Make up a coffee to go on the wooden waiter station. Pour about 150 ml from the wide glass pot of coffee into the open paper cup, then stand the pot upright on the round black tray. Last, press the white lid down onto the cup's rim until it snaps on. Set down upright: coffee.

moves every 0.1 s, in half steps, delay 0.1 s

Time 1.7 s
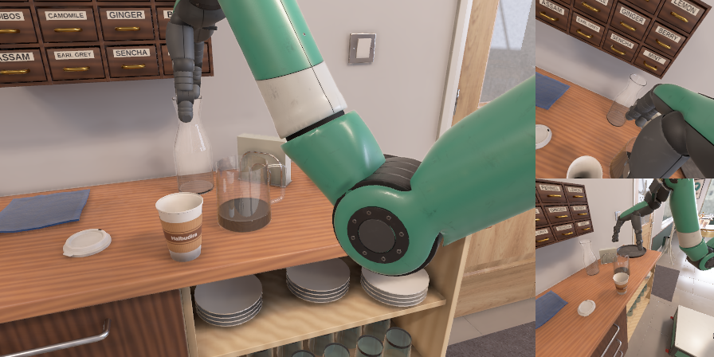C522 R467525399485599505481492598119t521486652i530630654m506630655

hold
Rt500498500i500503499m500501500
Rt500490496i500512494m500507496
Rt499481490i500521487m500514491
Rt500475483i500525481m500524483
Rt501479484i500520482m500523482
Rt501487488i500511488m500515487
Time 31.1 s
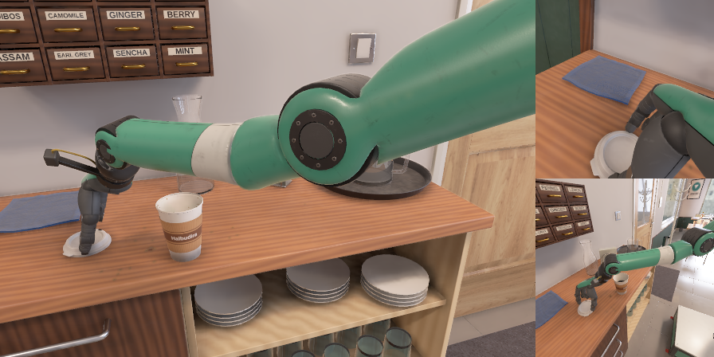C522 R406594412468594486461500592044t522514654i522605655m509554583

R500490500
R500486500t499505500i500495500m500501498
R504468499t500503499i500494499m500502500
R511446497t500495500i499502500m500500508
R528428495m500500507
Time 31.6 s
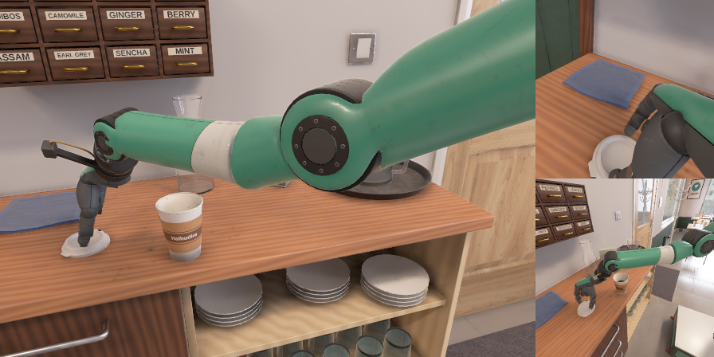C522 R407588412468594486461500592033t521522653i522596654m509555580

R533432494m500500508
R519464497m500500507
hold
R500502500
hold
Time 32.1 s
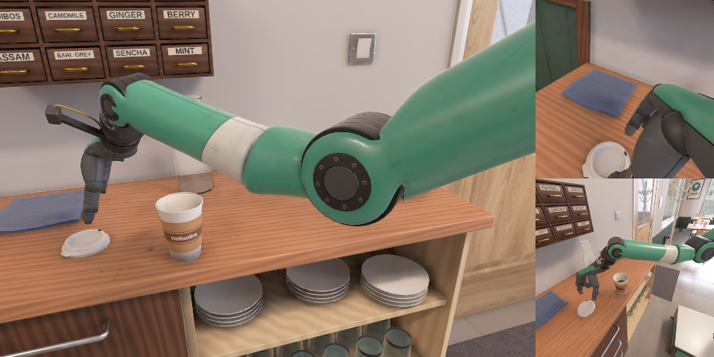C522 R411577412468594486461500592040t522516653i521600655m509554593

R500502500t500497500i500504500
R496508501t500491500i500509500
R491516502t500487500i500513500
R485532502
R479544503
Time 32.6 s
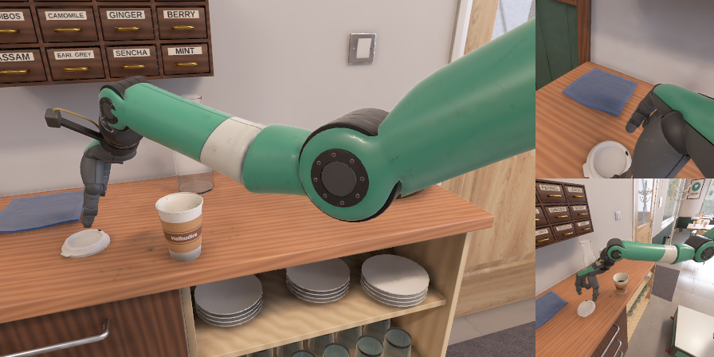C522 R410580412468594486461500592056t522506654i521610655m509554593

R477550502
R481548501
R489538503
R493528502
R498518500
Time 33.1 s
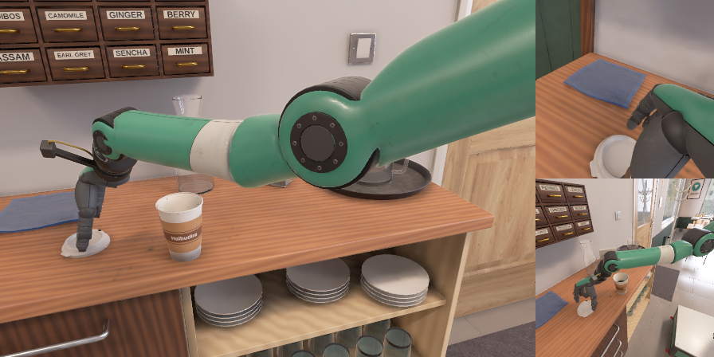C522 R405592412469594486460500592060t522503653i521613655m509554593

R499512498
hold
hold
hold
hold
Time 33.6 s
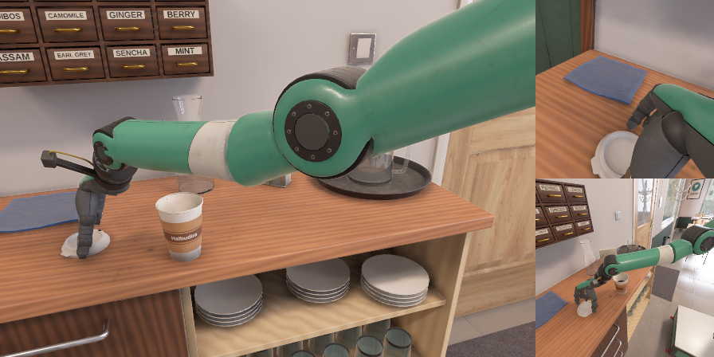C522 R405594412468594486461500592060t522503653i521613655m509554593

Rt500504500i500498500
Rt500509500i500492500
Rt500512500i500490500
Ri500490500
Rt500502500i501499500m500500499
